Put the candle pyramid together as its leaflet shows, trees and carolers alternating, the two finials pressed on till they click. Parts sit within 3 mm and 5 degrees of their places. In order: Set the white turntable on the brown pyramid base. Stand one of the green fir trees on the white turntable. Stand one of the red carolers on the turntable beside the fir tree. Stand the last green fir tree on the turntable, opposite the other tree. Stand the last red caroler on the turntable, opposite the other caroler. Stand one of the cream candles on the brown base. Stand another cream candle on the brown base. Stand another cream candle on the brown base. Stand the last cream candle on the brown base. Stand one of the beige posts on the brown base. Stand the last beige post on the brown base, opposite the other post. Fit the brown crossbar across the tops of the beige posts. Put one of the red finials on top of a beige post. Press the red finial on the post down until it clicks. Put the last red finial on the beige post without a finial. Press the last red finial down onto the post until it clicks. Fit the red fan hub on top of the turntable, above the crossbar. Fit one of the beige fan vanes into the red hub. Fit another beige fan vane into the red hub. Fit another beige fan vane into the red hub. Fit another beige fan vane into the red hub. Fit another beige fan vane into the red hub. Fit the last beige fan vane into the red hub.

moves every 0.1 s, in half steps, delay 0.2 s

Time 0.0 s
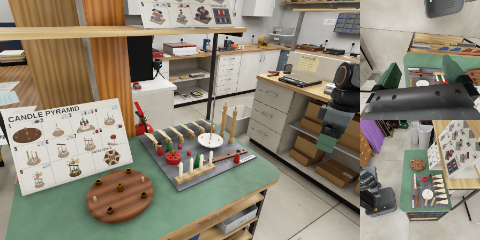C528 R611585378501600501428501430094e592519297

hold
R500494500
R500480500e500482500
R500464500e500464500
R500456500e500456500
R500456500e500458500
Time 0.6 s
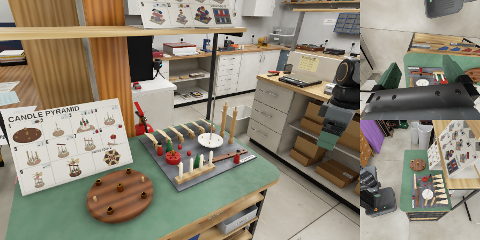C528 R611580378501600501428501430094e592515296

R500464500e501460502
R500478500e501470502
hold
hold
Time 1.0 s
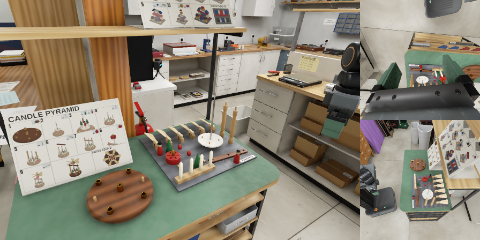C528 R611572378500600500428501430094e592507297

hold
hold
hold
B502500496
B506500485
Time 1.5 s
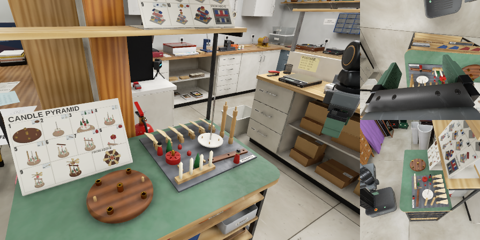C528 R611572378500600500428501430094e592507297

B512500468
B518499452
R501502502 B523499441
B526498434
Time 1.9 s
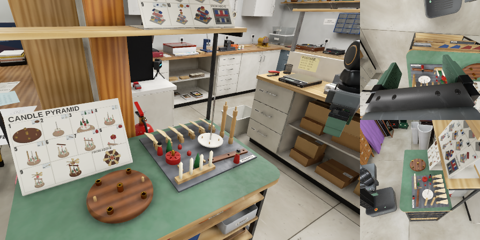C528 R615572379501600501424501435094e591507301

B527498432
R502498499 B526498435
B525499441
R500500500 B521499449
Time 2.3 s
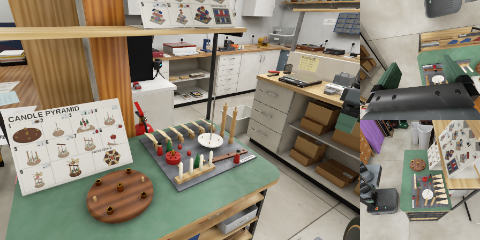C528 R630573383501600500413501452094e590507311

B515499462
B509500477
R499498498 B506500495
B513500508
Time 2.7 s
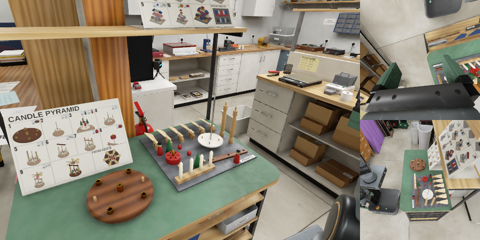C528 R640573384501600500407501464094e591507317

B528500518
R496502508 B542501526
R495502508 B549501530
B549501529
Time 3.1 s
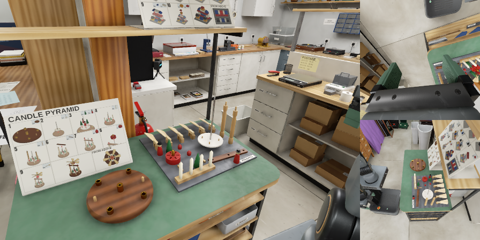C528 R634572393500600501408501462094e585507328

B544501526
B532501519
B517500509
hold
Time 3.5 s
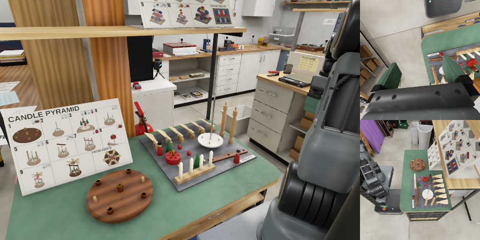C528 R617573416501600500411501454094e575507345

hold
R502500499
hold
hold
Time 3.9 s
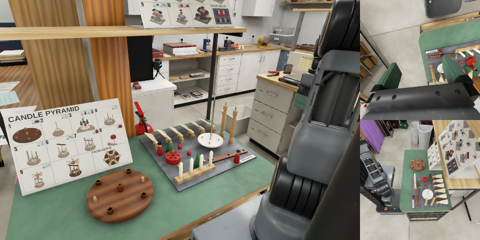C528 R615572418501600500412501453094e575507346

hold
hold
R488500509500500500460
R473502519500500500460
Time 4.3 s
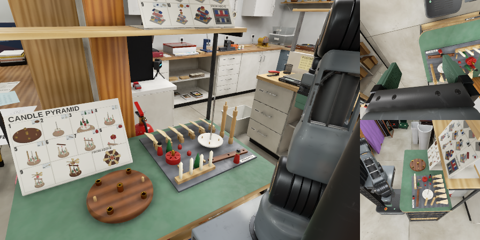C528 R615572418501600500412501453094e575507346

R448504539500496500460
R427506555500488500500
R411506565500468500500
R401506571501450502460
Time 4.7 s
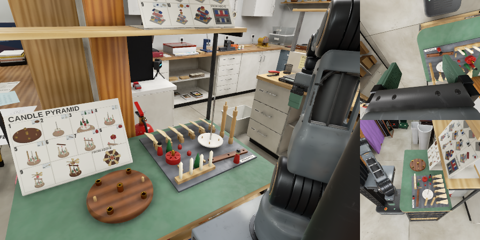C528 R607573424501600500413501451092e574507349

R395506574501442502460
R396508575500442500461
R398510575500456500500
R398512575503474501500
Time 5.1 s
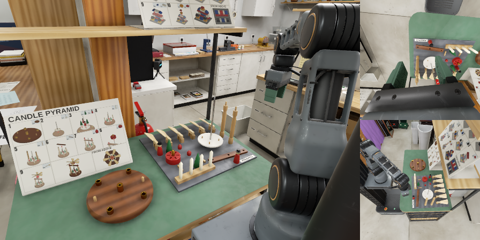C528 R585574440501600500436501423055e571510360

R397514573503488501500
R397514573
R401518571
R406522567501500502500
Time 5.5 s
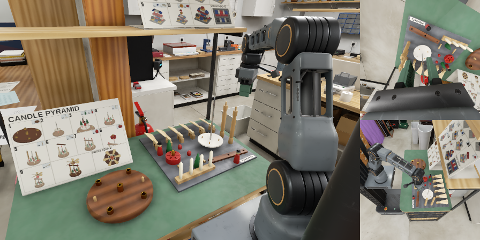C528 R563577457501600500451501413030e565518375

R423522557
R446524539
R474526521
R492524507
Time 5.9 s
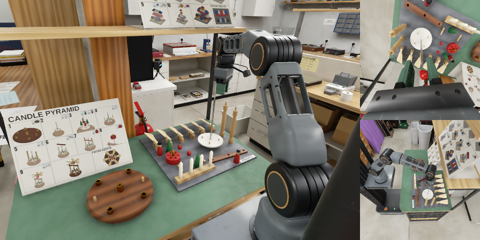C528 R544581470501600500451501413030e558529387

R500514500
R500504500
hold
hold
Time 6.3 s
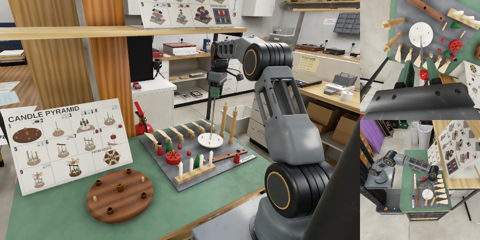C528 R542585472500600501451501413030e558530388

R499512498
R497528497
R495550498
R495562498
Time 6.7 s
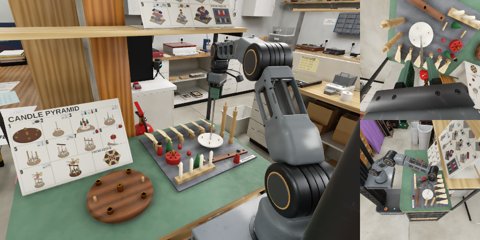C528 R542588471500600501451501413030e557530388

R497554497
R499534498
R500516500
hold
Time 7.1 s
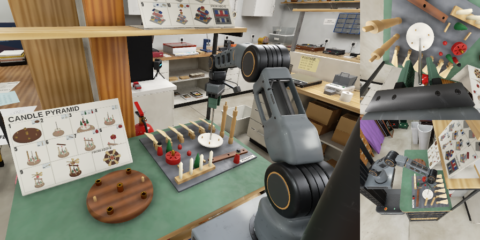C528 R541600471500600501451501413030e557531390

hold
hold
R500498500500500500470
hold
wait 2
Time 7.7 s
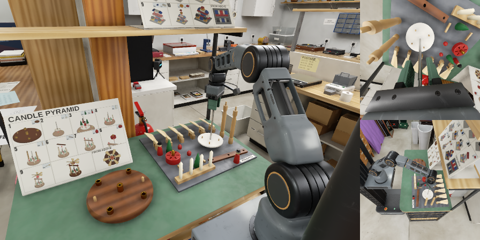C528 R541600471500600501451501413026e557531390

hold
hold
hold
hold
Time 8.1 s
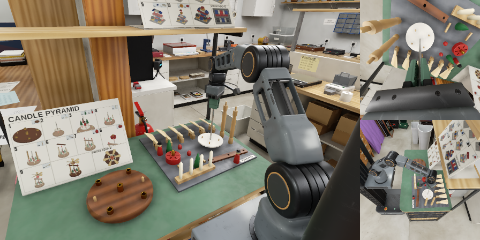C528 R541600471500600501451501413008e557531390

R500494500
R502482499
R502466499
R500454500
R497446497
R491436488
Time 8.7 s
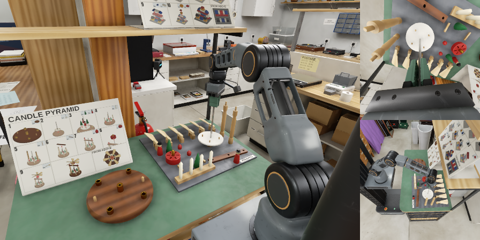C528 R541595471500600501451501413008e557530389

R487442483
R484464480
R486484486
R493494494
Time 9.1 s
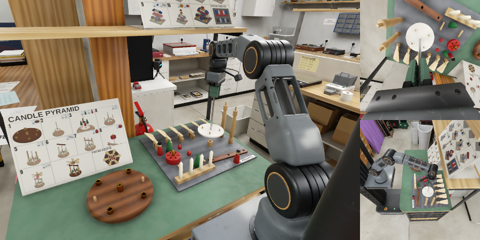C528 R539583468500600501451501413008e557527385

hold
R500498500
R500498500
R493498494
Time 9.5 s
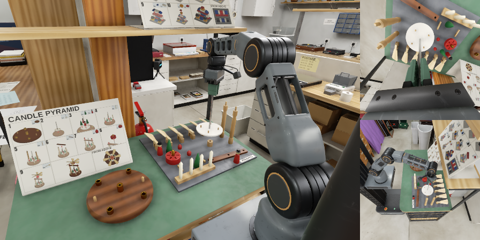C528 R538582467500600501451501413008e556526384

R484498485
R465496468
R440494448
R420494430
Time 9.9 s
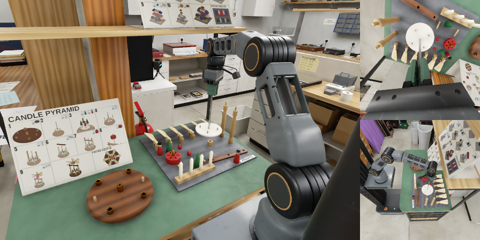C528 R535581465500600501451501413008e555524382

R408494419
R404494416
R404494414498498501500
R402494415
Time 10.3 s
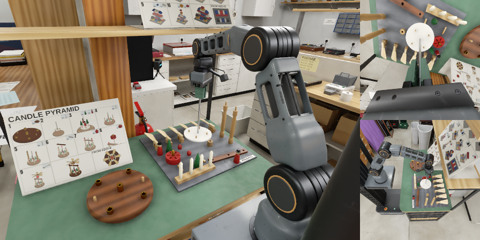C528 R514580447500600501451501413008e550518371

R403492417500496500500
R403494417
R404494416498498501500
R404494416498498501500
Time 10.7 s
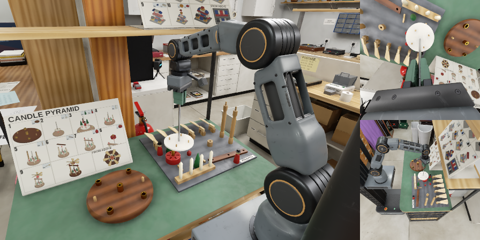C528 R495579431500600501453501412008e544515362

R402494415501496502500
R403494417
R403494417
R401498420498500501500
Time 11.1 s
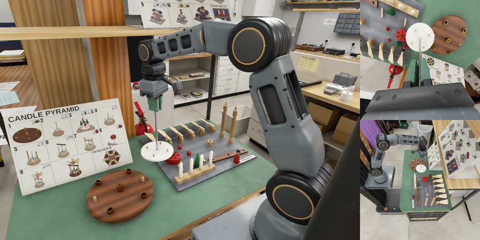C528 R474578412500600502454501411008e537516357

R405504423
R420516436
R444530455
R469534475
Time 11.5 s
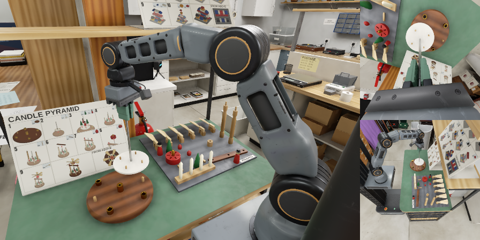C528 R451579393500600501454501411008e526521354

R490532491
R500522500
R501508502
hold
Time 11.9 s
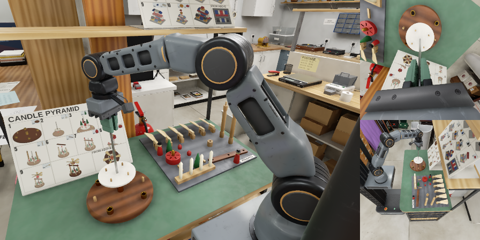C528 R447586390499600501454500411008e523523354

hold
hold
R502502499
R505504496
R506506493
